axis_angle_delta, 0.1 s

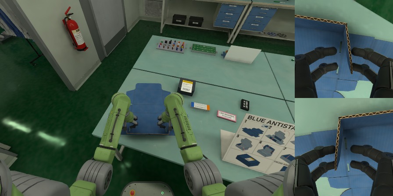R 468 -126 868, 0 0 -100, 11 99 0, 26, tips 18 -21 131, 18 20 131, -18 20 131, -18 -21 130. L 467 124 868, 0 -1 -100, -10 99 -1, 26, tips 19 21 130, 18 -21 130, -18 -20 130, -18 22 130. Base. Head 0 52. Camera 108 0 1602, 62 0 -79, 0 -100 0

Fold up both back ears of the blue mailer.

right position: 0.0 0.0 0.3; rotation: 0.94 0.20 0.26 0.3; gripper: 3.0; thumb: 0.0 -0.1 0.0; index: 0.0 0.3 0.0; middle: 0.0 0.3 0.0; ring: 0.0 -0.2 0.0
left position: 0.1 0.0 0.3; rotation: 0.12 -0.01 -0.99 0.1; gripper: 3.0; thumb: 0.0 0.2 0.1; index: 0.0 -0.2 0.0; middle: 0.0 -0.3 0.0; ring: 0.0 0.2 0.0
base: 0.0 0.0 0.0
head: 0.1 0.0
